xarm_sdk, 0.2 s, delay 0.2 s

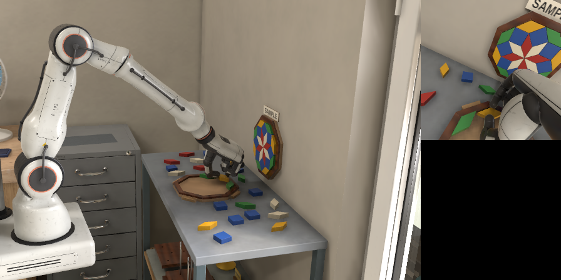R 657 88 25, 5 24 -97, 99 -14 1, 7, tips 24 47 154, 25 87 157, 9 64 89, -14 60 80, -31 60 72. Base. Camera -21 -1311 618, 39 87 -28, 92 -40 3
arm.set_servo_cartesian([657.0, 88.2, 24.7, 179.2, -14.0, 82.2])
arm.set_gripper_position(46)
arm.move_thumb(24.4, 46.8, 154.4)
arm.move_index(25.1, 86.9, 156.5)
arm.move_middle(9.2, 63.9, 89.4)
arm.move_ring(-14.4, 60.1, 79.8)
arm.move_little(-31.3, 59.7, 72.0)
base.move(0.0, 0.0, 0.0)

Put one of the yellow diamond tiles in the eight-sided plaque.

arm.set_servo_cartesian([663.2, 89.1, 18.8, 179.1, -14.0, 82.2])
arm.set_gripper_position(0)
arm.move_thumb(25.3, 51.4, 152.8)
arm.move_index(25.4, 81.7, 154.3)
arm.move_middle(9.3, 64.0, 89.4)
arm.move_ring(-14.8, 60.5, 79.7)
arm.move_little(-30.7, 59.6, 71.8)
base.move(0.0, -0.1, 0.0)
